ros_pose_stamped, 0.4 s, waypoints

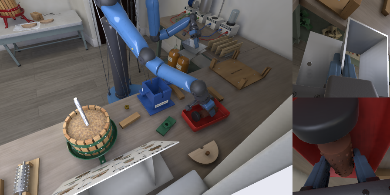R 774 -182 42, 38 37 -85, -87 46 -19, 46. L 452 344 99, 59 -40 -70, -20 -91 35, 7. Base. Camera 796 -823 718, -39 55 -74, 80 60 2
right_pose: {position: {x: 0.7735, y: -0.1819, z: 0.0423}, orientation: {x: -0.517, y: 0.810, z: 0.055, w: 0.270}}
right_gripper: {position: 0.0459}
left_pose: {position: {x: 0.4520, y: 0.3442, z: 0.0994}, orientation: {x: 0.922, y: -0.034, z: 0.326, w: 0.204}}
left_gripper: {position: 0.0075}
base: {forward: 0.0000, left: 0.0000, turn_left: 0.000}

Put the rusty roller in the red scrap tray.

right_pose: {position: {x: 0.7729, y: -0.1825, z: 0.0344}, orientation: {x: -0.517, y: 0.810, z: 0.055, w: 0.269}}
right_gripper: {position: 0.0609}
left_pose: {position: {x: 0.4509, y: 0.3441, z: 0.1008}, orientation: {x: 0.922, y: -0.033, z: 0.327, w: 0.206}}
left_gripper: {position: 0.0004}
base: {forward: 0.0000, left: 0.0001, turn_left: 0.000}
